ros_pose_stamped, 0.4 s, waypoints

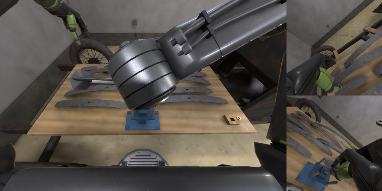R 297 6 198, 3 -2 -100, 100 -6 4, 0, tips 15 37 125, 16 56 126, 6 45 64, -10 43 57, -22 42 51. L 574 279 281, 0 0 -100, -100 -1 0, 63, tips 15 -8 124, 24 -86 125, 6 -86 125, -10 -40 66, -21 -39 60. Base. Head 0 52. Camera 97 1 468, 61 0 -79, 0 -100 0
right_pose: {position: {x: 0.2974, y: 0.0058, z: 0.1981}, orientation: {x: 0.727, y: 0.687, z: 0.004, w: 0.021}}
right_gripper: {position: 0.0000}
right_thumb: {thumb_x: 0.0154, thumb_y: 0.0368, thumb_z: 0.1248}
right_index: {index_x: 0.0163, index_y: 0.0555, index_z: 0.1260}
right_middle: {middle_x: 0.0061, middle_y: 0.0448, middle_z: 0.0638}
right_ring: {ring_x: -0.0102, ring_y: 0.0426, ring_z: 0.0567}
right_little: {little_x: -0.0219, little_y: 0.0419, little_z: 0.0514}
left_pose: {position: {x: 0.5735, y: 0.2792, z: 0.2815}, orientation: {x: 0.711, y: -0.703, z: -0.001, w: 0.001}}
left_gripper: {position: 0.0632}
left_thumb: {thumb_x: 0.0150, thumb_y: -0.0078, thumb_z: 0.1245}
left_index: {index_x: 0.0236, index_y: -0.0857, index_z: 0.1254}
left_middle: {middle_x: 0.0058, middle_y: -0.0863, middle_z: 0.1253}
left_ring: {ring_x: -0.0097, ring_y: -0.0398, ring_z: 0.0658}
left_little: {little_x: -0.0212, little_y: -0.0393, little_z: 0.0598}
base: {forward: 0.0000, left: 0.0000, turn_left: 0.000}
head: {pan: -0.004, tilt: 0.908}

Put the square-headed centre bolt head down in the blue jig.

right_pose: {position: {x: 0.2976, y: 0.0060, z: 0.1893}, orientation: {x: 0.727, y: 0.687, z: 0.004, w: 0.021}}
right_thumb: {thumb_x: 0.0169, thumb_y: 0.0457, thumb_z: 0.1223}
right_index: {index_x: 0.0180, index_y: 0.0467, index_z: 0.1230}
right_middle: {middle_x: 0.0060, middle_y: 0.0449, middle_z: 0.0642}
right_ring: {ring_x: -0.0105, ring_y: 0.0420, ring_z: 0.0565}
right_little: {little_x: -0.0215, little_y: 0.0419, little_z: 0.0513}
left_pose: {position: {x: 0.5736, y: 0.2792, z: 0.2814}, orientation: {x: 0.711, y: -0.703, z: -0.002, w: 0.000}}
left_thumb: {thumb_x: 0.0151, thumb_y: -0.0081, thumb_z: 0.1244}
left_index: {index_x: 0.0228, index_y: -0.0861, index_z: 0.1254}
left_middle: {middle_x: 0.0058, middle_y: -0.0865, middle_z: 0.1253}
left_ring: {ring_x: -0.0098, ring_y: -0.0399, ring_z: 0.0655}
left_little: {little_x: -0.0210, little_y: -0.0393, little_z: 0.0599}
